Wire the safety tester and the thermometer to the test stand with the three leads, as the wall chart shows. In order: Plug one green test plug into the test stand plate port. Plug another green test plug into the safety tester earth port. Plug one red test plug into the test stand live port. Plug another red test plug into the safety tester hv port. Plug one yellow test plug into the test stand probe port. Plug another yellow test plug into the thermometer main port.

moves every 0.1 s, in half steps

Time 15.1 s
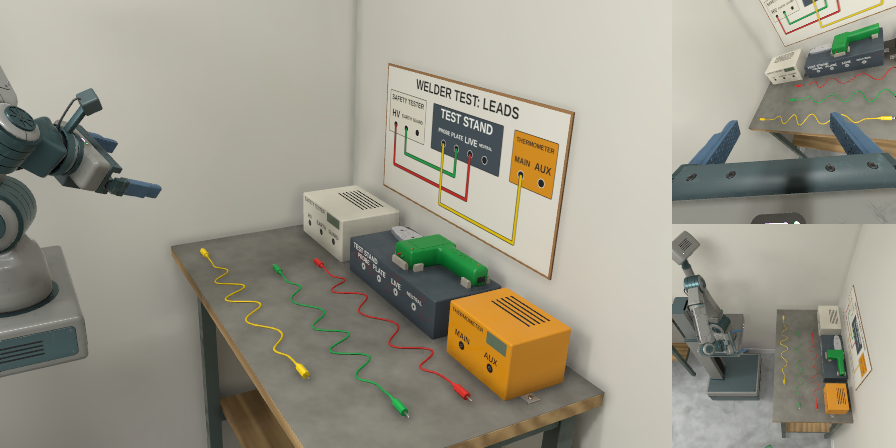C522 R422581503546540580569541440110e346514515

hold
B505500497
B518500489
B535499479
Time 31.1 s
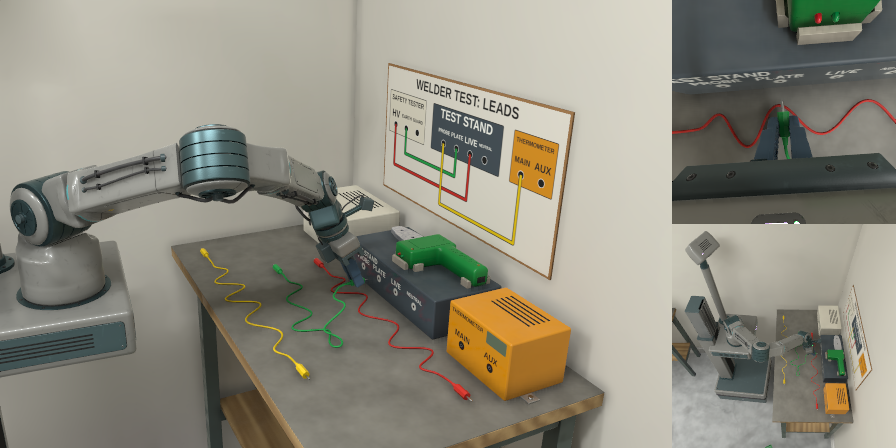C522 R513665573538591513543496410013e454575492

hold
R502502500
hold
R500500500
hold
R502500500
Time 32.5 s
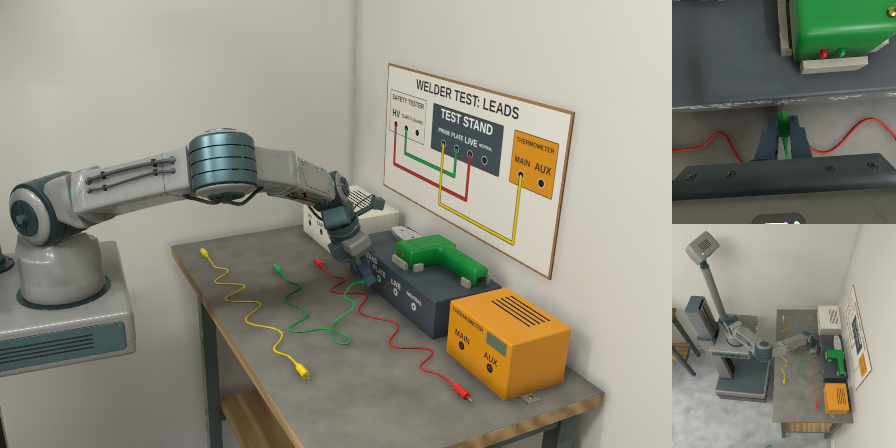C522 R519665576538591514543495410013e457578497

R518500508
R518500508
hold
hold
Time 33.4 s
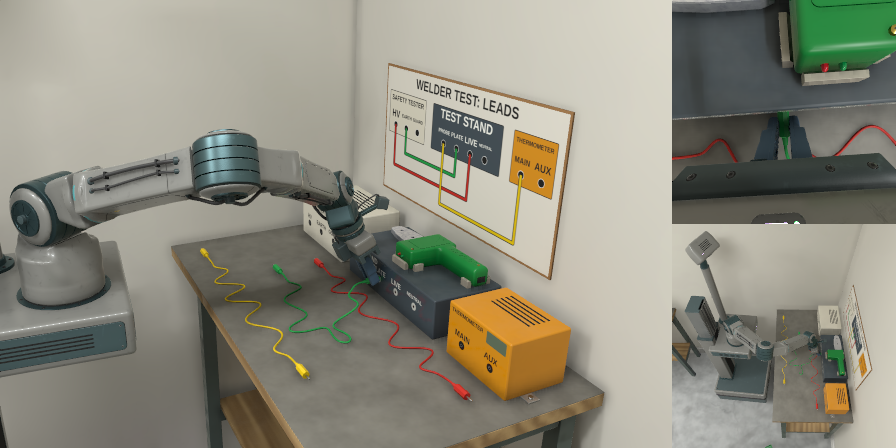C522 R522665577539591514543495410013e458578498

hold
R498500498500500500513
hold
hold
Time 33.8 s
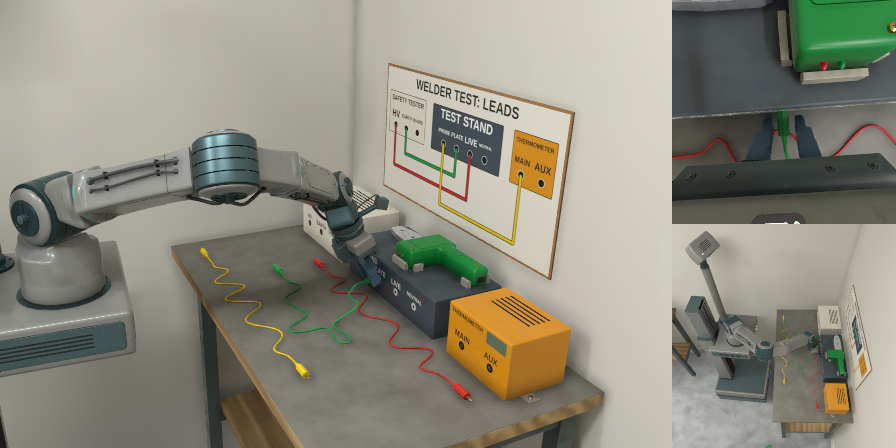C522 R521665576539591514543495410026e458578497

hold
hold
hold
R488474496e492488490
R476448494500498500500e482470482
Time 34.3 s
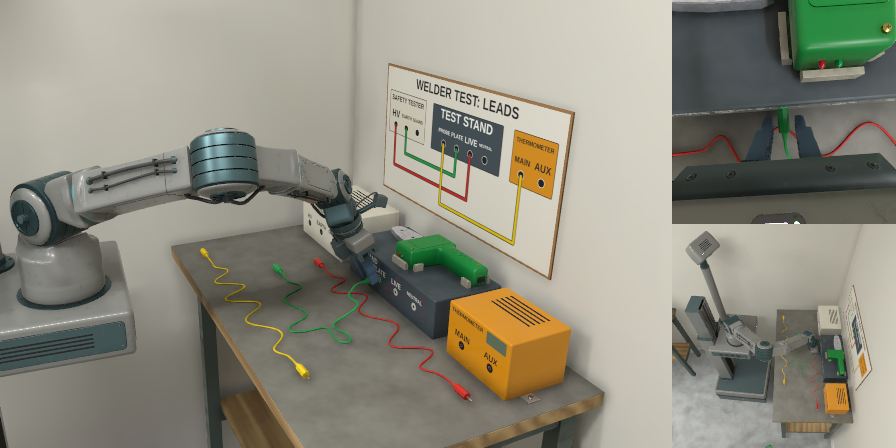C522 R520662576539591514543496410026e457578497

R462430497500490500500e472456477
R454434503500480502500e469460475
R454458511500470502500e475478474
R458484519500464502500e488500478
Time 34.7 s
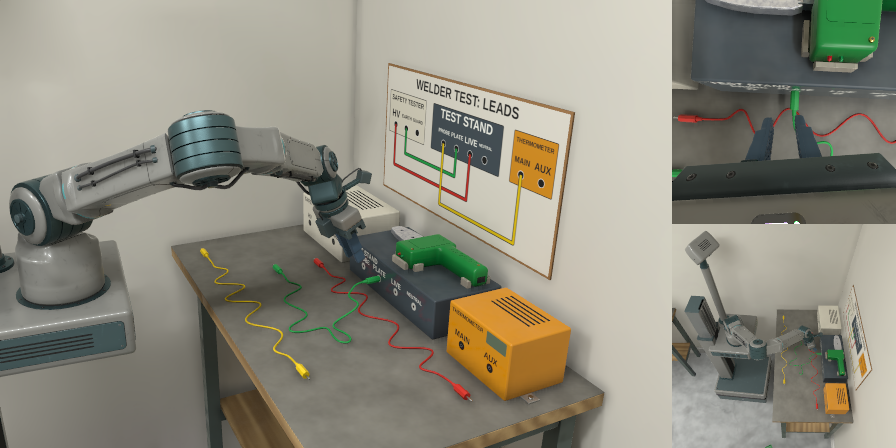C522 R511651577535591520557496418026e452570492

R462502525500460502500e498514482
R462504525500460502500e500518484
R462502525500460500500e502520484
R462502525502460500500e502522486
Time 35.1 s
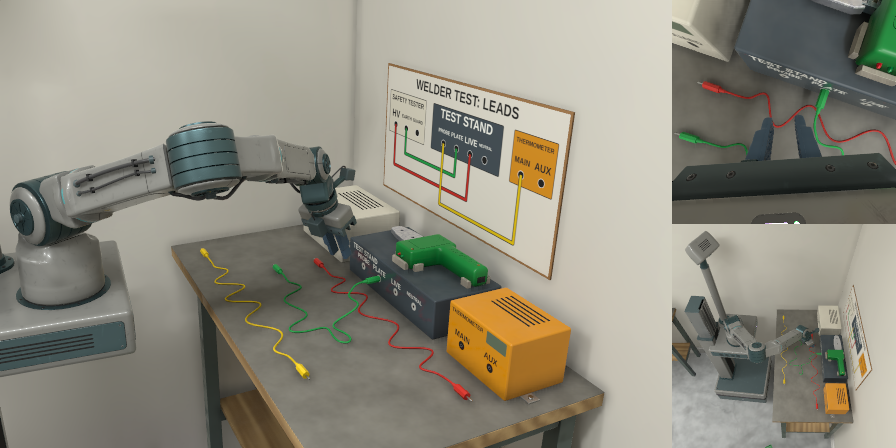C522 R503652582528592529578496437026e451573488

R462502525502460502500e504522490
R460504523500460502500e504524490
R460502523500460502500
R460504523500460502500
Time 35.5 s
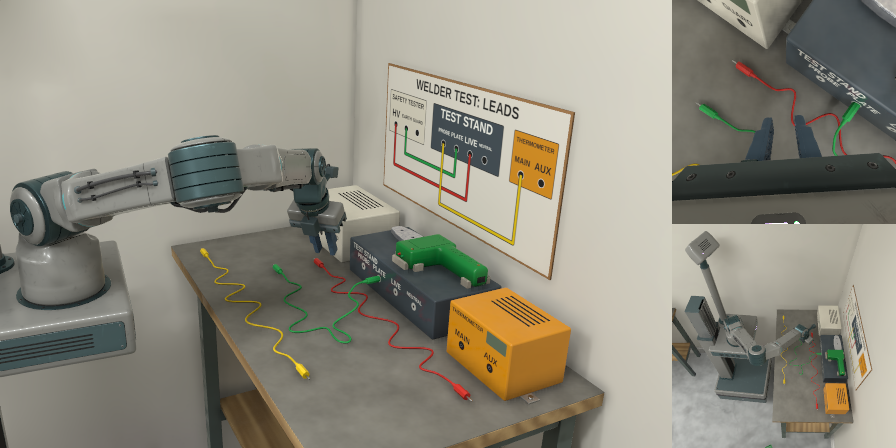C522 R495652587517592536592497462026e452578486

R460504523500460502500
R460504523500460502500
R460504523500460502500
R460502521500460502500
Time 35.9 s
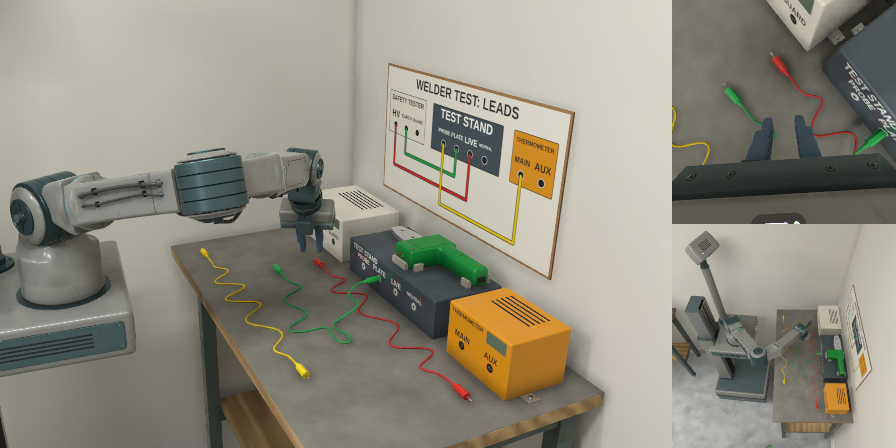C522 R487653591506592539599498489026e454582487

R460502523500460502500e514528510
R460502521498460500500e514528510
R460504521498462500500
R460504521500462502500
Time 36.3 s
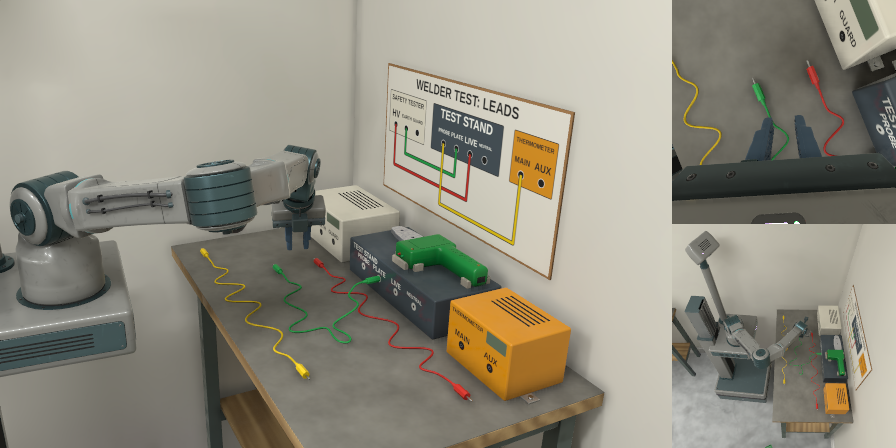C522 R479654596495592538599499517026e457587489

R460508523500460502500
R462514523498462502500
R466522523498470500500
R474530521500482500500
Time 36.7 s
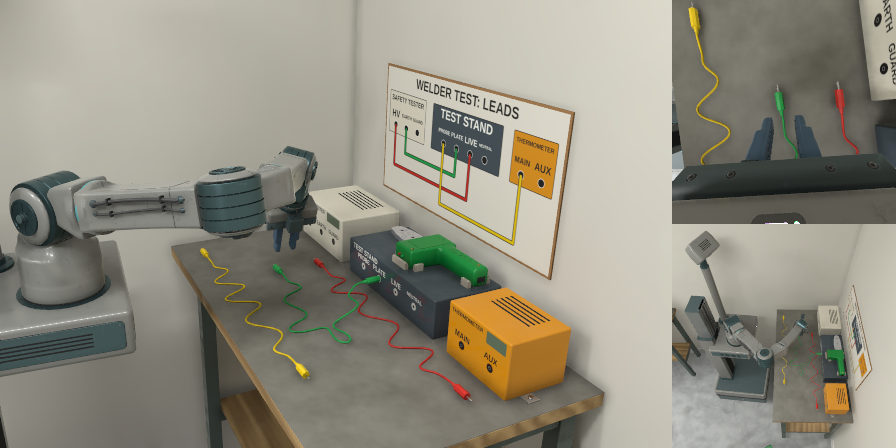C522 R472657600485592535592500540026e460591494

R486526512500492500500
R494514506
R500506502
hold
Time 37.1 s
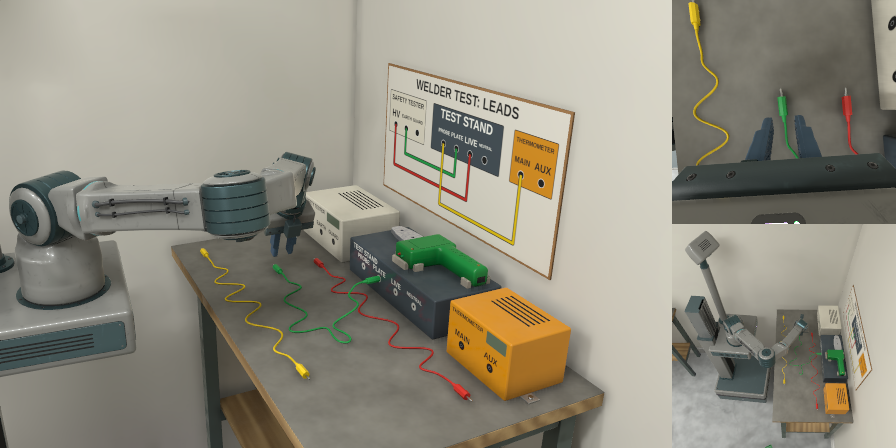C522 R471660601484592535591500542026e461593496

R500502500
hold
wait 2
R496518508500496500500
R492536514500494500500
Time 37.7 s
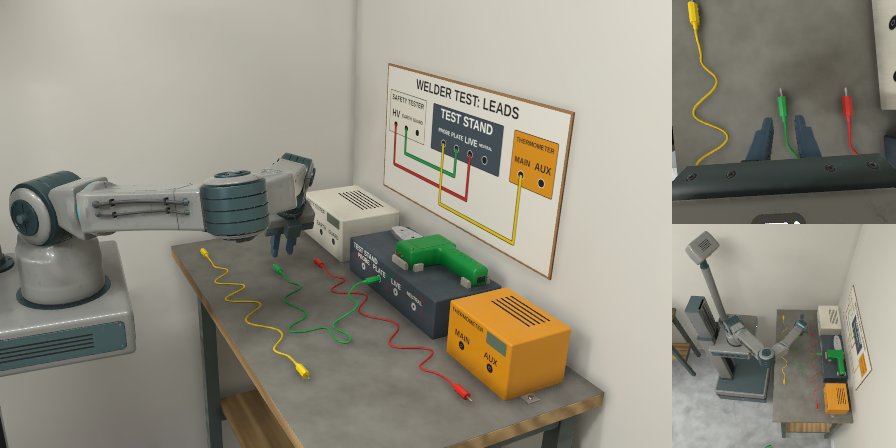C522 R470661602484592535591500543026e461594496

R488548520500494500500e512534518
R490546520
R492542516
R494532512
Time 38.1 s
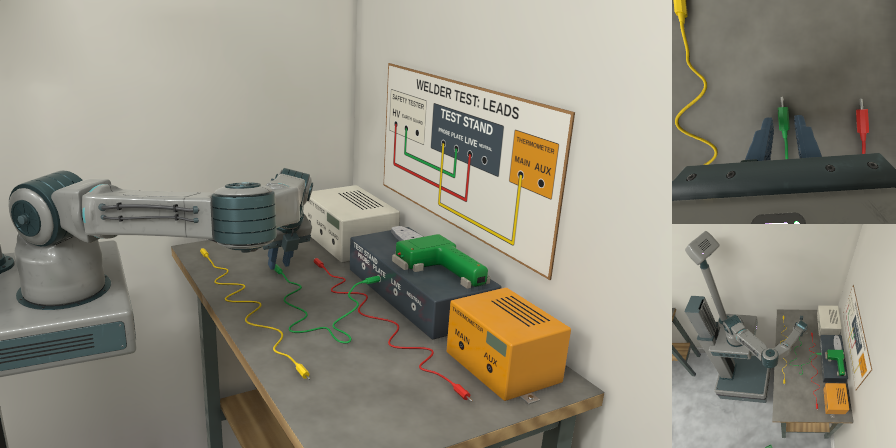C522 R468671606483592534589500545026e464600500

R496522506
R498510504
hold
R500502502500500500474
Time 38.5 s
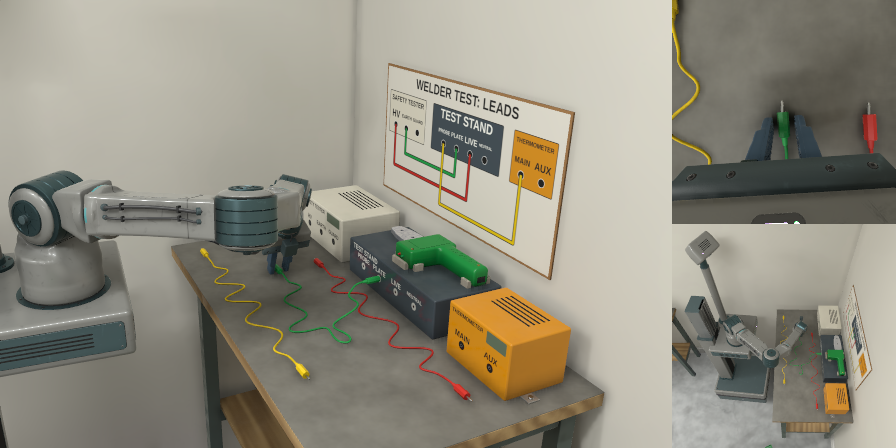C522 R468674607483592534589500545026e464601501

hold
hold
hold
hold
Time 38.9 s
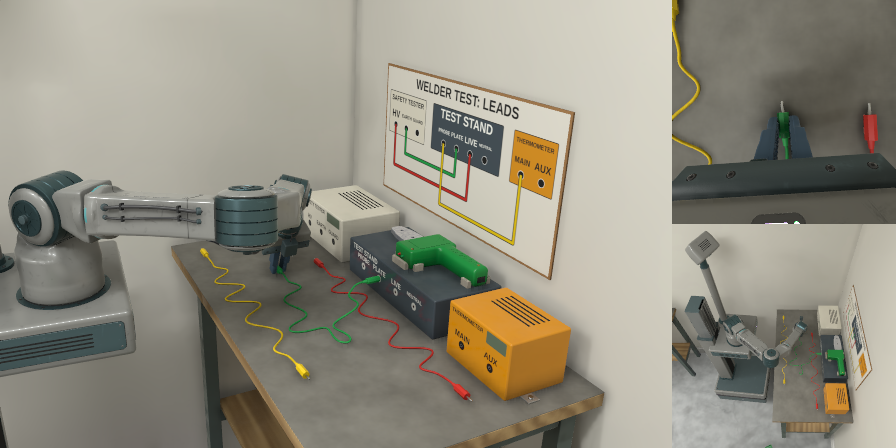C522 R468674607483592534589500545013e464601501

R500500500
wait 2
R500476500
R500452500
R502430504500508500500
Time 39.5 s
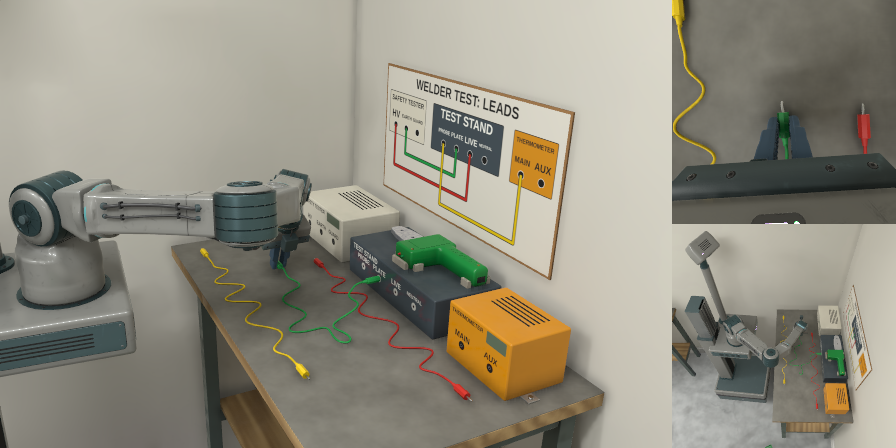C522 R468669607483592534589500545013e464598501

R502428510500516502500e494458502
R504446520500526502500e496462506
R506472524500532502500e500474518
R509492528498538502500
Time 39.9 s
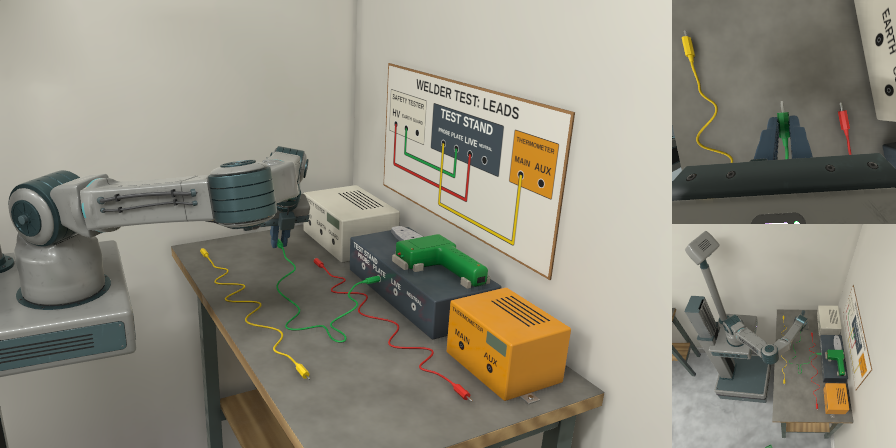C522 R469658610488592536596501530013e463591502

R507498528500538502500
R507498526500538502500
R506498524500538502500
R509500526500538502500
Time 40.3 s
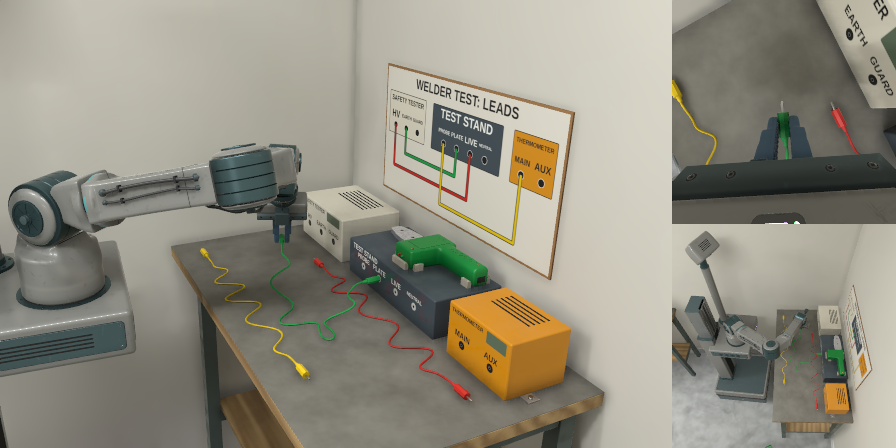C522 R470658615497593538600503503013e463585508

R509498526500538502500
R509498526500538502500
R508498524500538502500e501478534
R507498526500538502500e501482534
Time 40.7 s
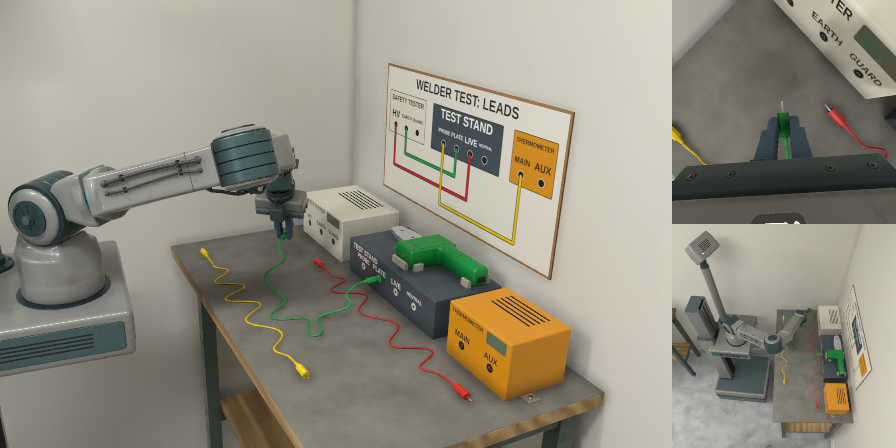C522 R472658621506593537597504476013e463579514

R506500524500540502500
R507500526500540502500
R509498526500538502500
R508498524500538502500
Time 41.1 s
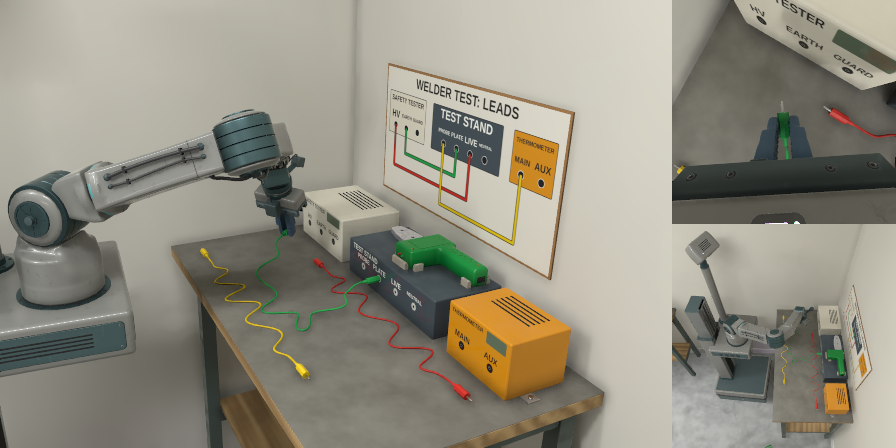C522 R473658626514593535587505450013e463575522

R508498524502538502500
R506498524502538502500
R506500524502538502500e499492540
R506498524500538502500e499494542
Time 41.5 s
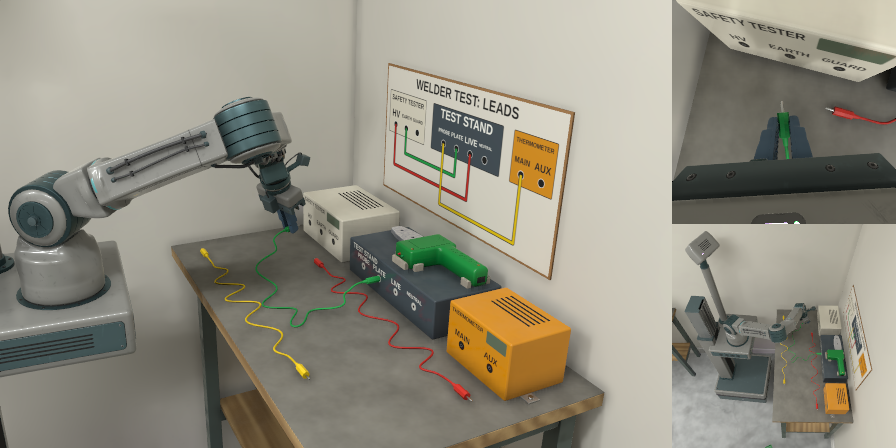C522 R475657631522593531570507429013e462572530

R508502524500538502500e499498542
R513510526502538502500e501504546
R515522526502536500500e503512546
R516532522500526500500
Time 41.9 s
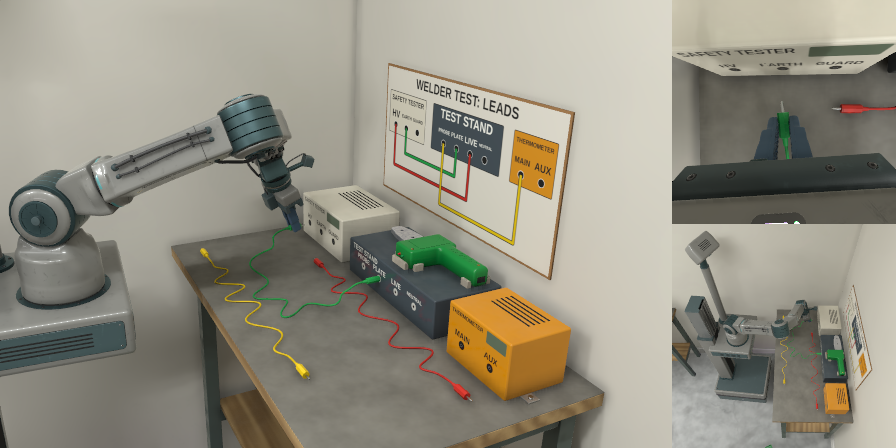C522 R477659636528593525548509413013e463573539

R518538514500514500500
R514528508
R508516504
R504506502
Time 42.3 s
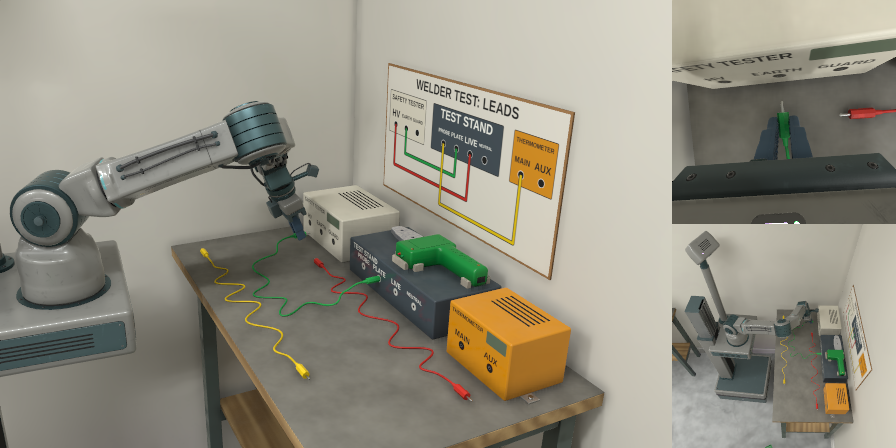C522 R480665638529593523543509410013e464577543

hold
hold
hold
hold
R510500506500502500500
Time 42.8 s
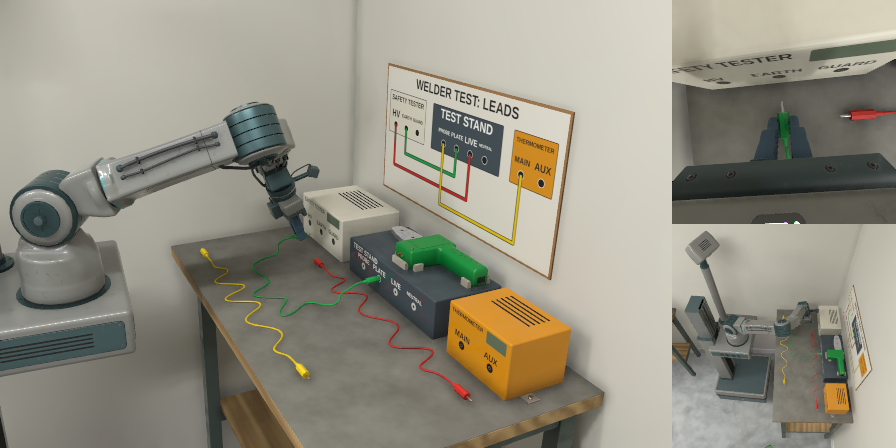C522 R480665639529593523543509410013e464577543

R518500510
R522500512500502500500
R520498510
R516498510
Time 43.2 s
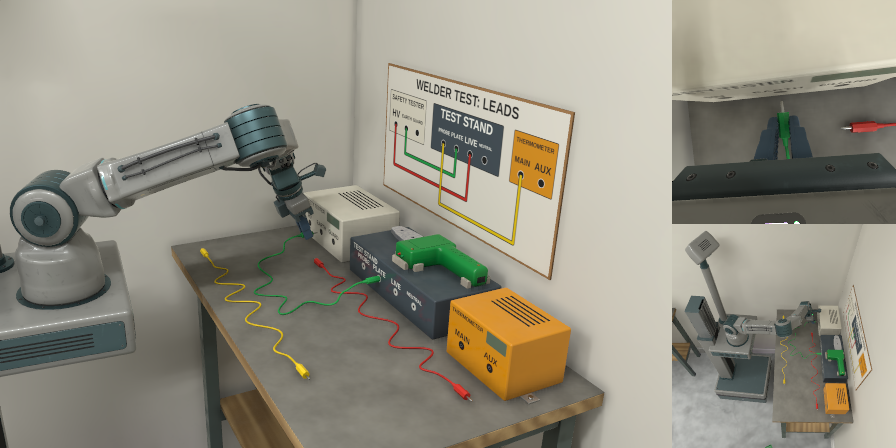C522 R485665641530593523542509410013e464578545

R514500508
R514500506
R516500506
R516500508
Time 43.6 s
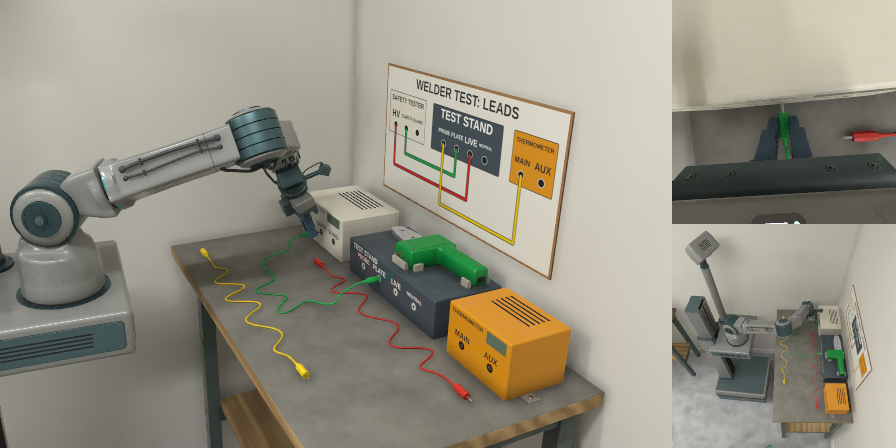C522 R487665642529593523542509410013e464580546

R518500508
R520500510
R518500508
hold
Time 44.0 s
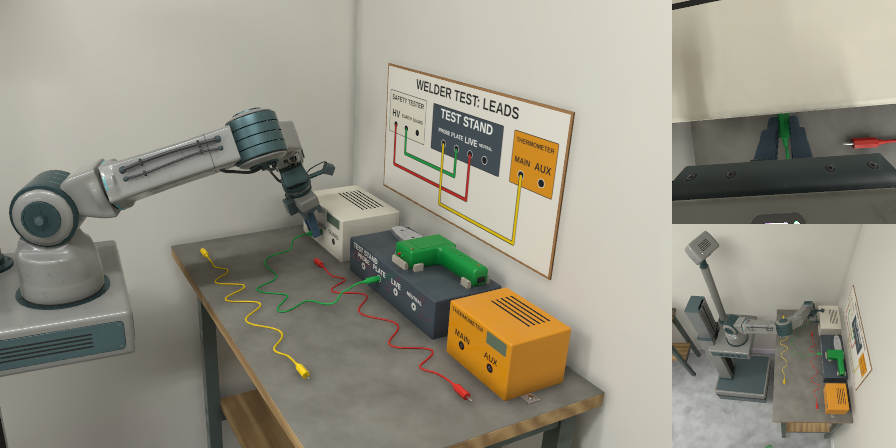C522 R489665643529593523542509410013e464581548

hold
hold
R502500502
R498500498
hold
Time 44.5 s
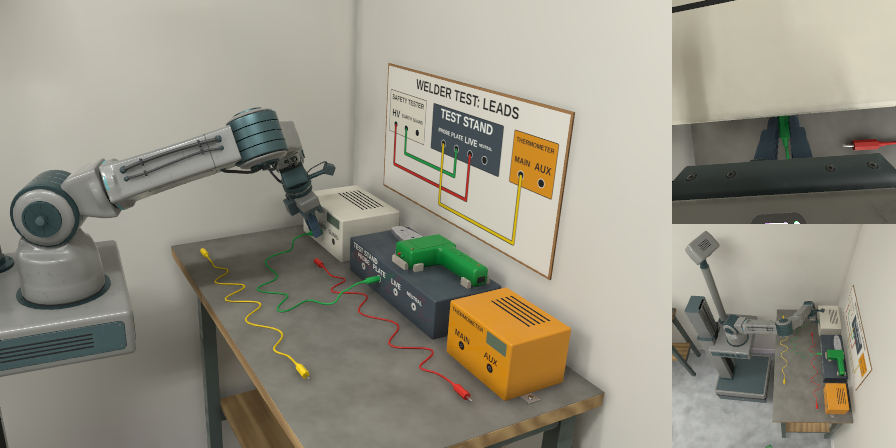C522 R489665643530593523542509410013e464580547

R498500498
hold
hold
R498500498500502500513
hold
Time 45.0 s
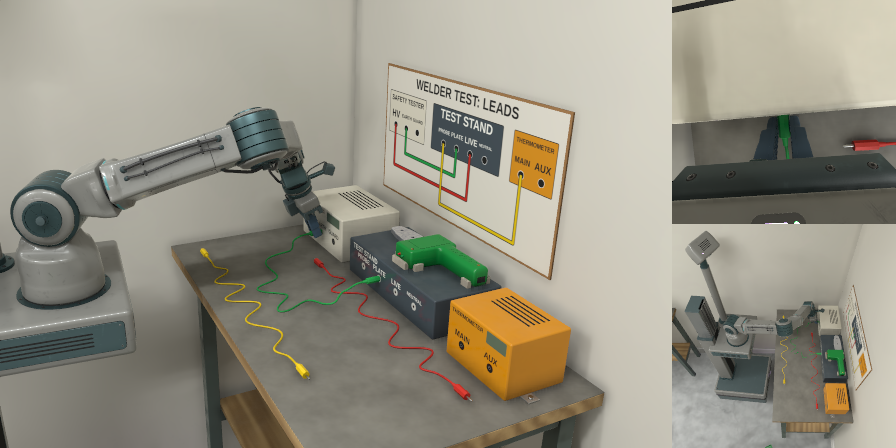C522 R489665643530592523542509410025e464580547

hold
hold
hold
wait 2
R492474492e498488488
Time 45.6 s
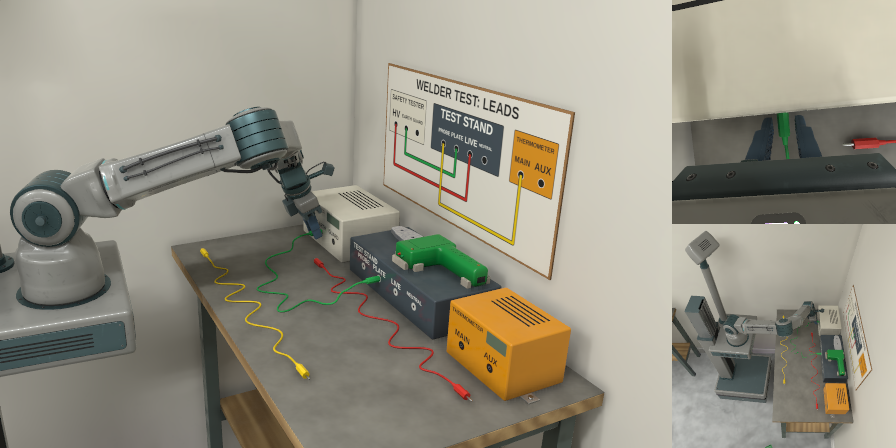C522 R489665643530592523541509409026e464580547

R486446482e494470476
R489430456500506500500e487450456
R503436430498516500503e485448442
R524460408498524498500
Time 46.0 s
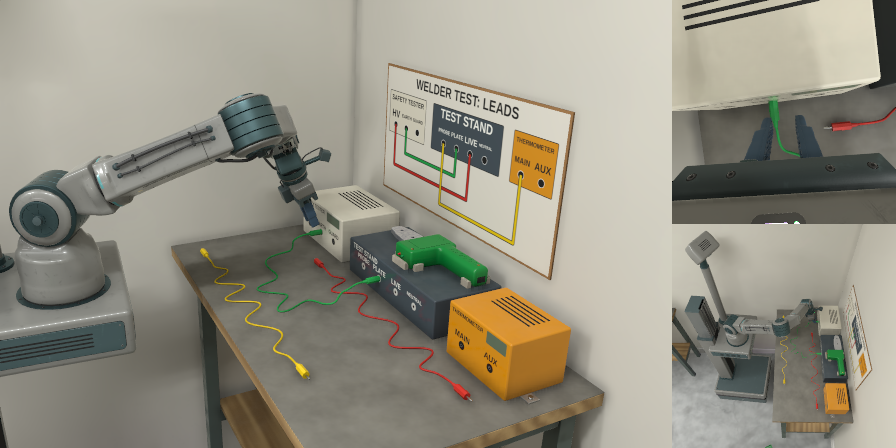C522 R488653635531592521537509407029e462572539

R540486395498530498500
R548502389498532498500
R550502387498532500500e489484432
R548502387498532500500e487488432
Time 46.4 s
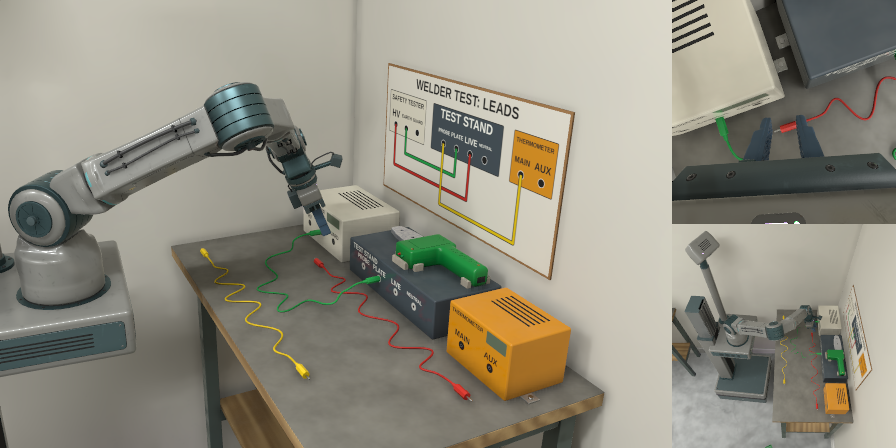C522 R497652613536592513516508402029e459566525

R550502387498534498503e485488438
R548504389498534498500e483488444
R548502389498532498504e483490446
R548502387496532500500e483492448
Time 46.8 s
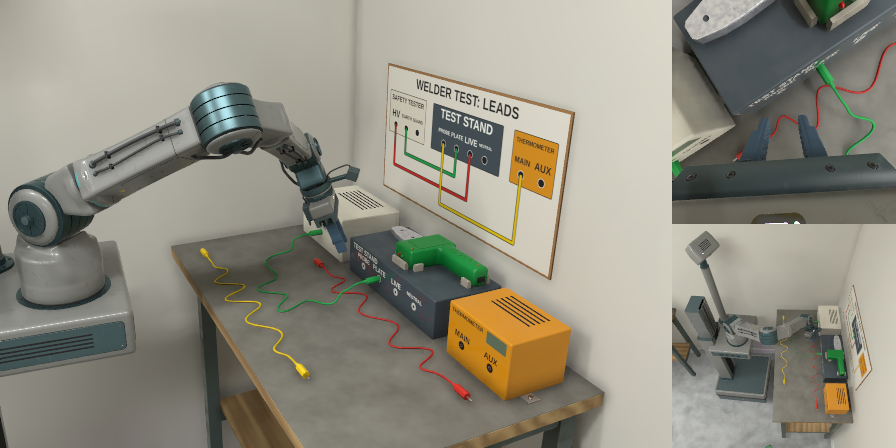C522 R507652590539592503493507400034e456564512

R548502387496532500500e483494452
R548502389498534500500e483496456
R548502387498534498500e483498458
R546502387496532498500e485502460
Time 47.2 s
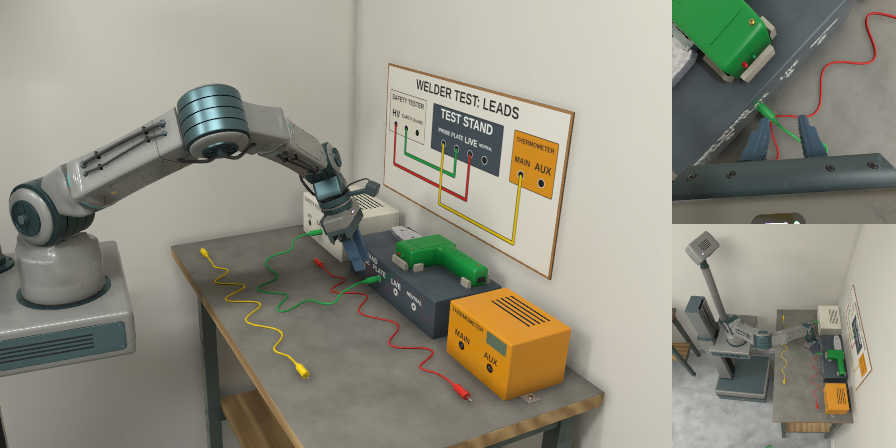C522 R517653567539592493470505405034e452563503

R546502389496532500504e489504464
R546504389498532500500e491508468
R546504389498534500500e491510470
R546504387496532500500e493514474
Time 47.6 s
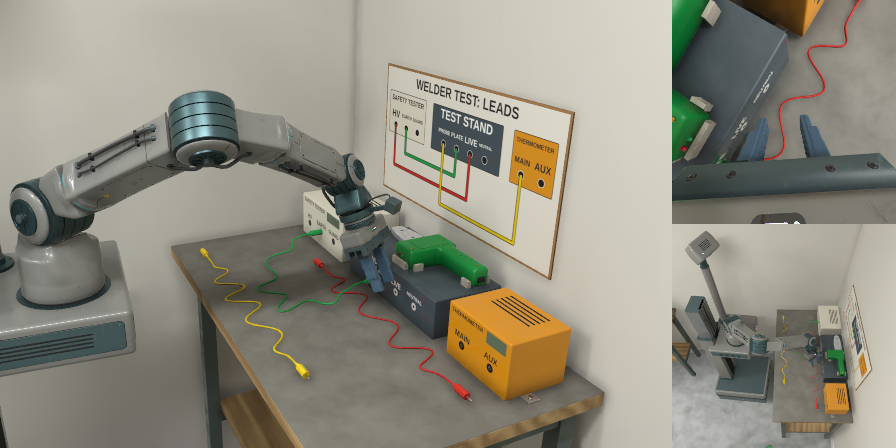C522 R526653544536592482449504414038e450564496

R546500389496532500500e498516476
R546502389496532500500
R546504387496534500504
R546504389498532498500
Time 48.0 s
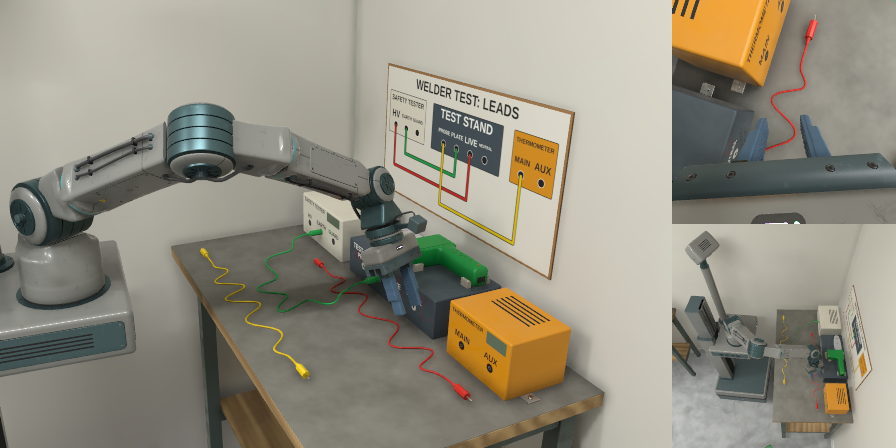C522 R536654521530591472430501428042e450568491

R544502389498532500500
R542508389496532500500e514540490
R542514397496530500500e518548494
R534524419498522500500
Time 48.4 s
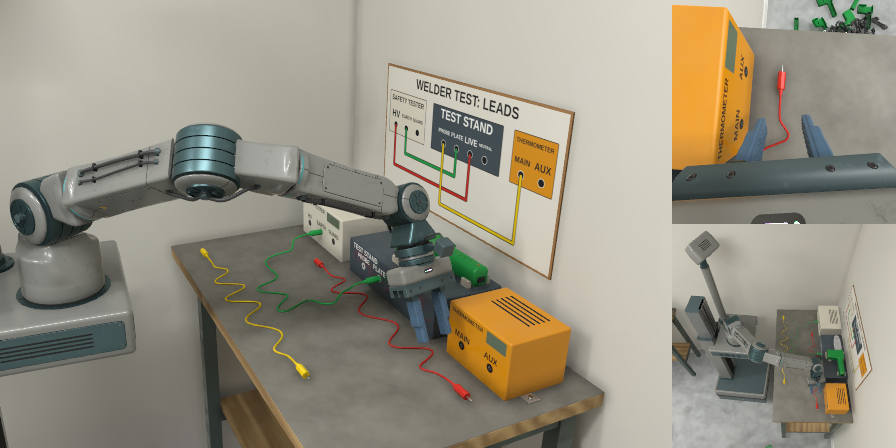C522 R545655499523591465416500445042e453576489

R523526446498512500500
R511522474
R506514490
hold
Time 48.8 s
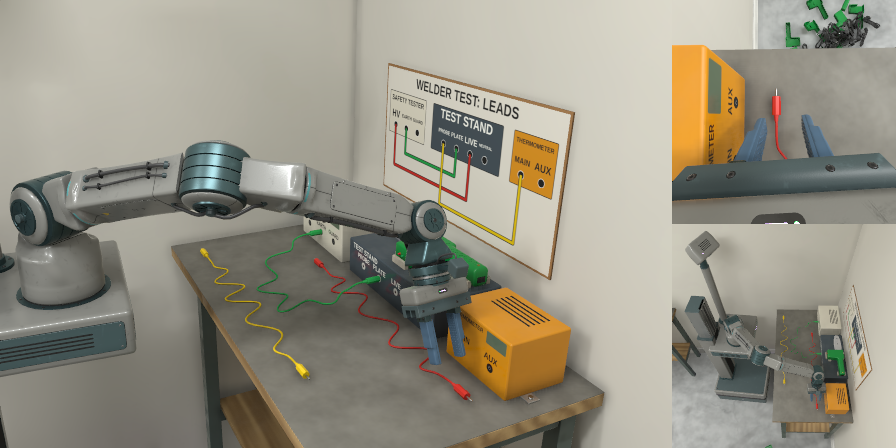C522 R548660492521591463413500450042e455581489

R502504500
hold
R500500500
hold
hold
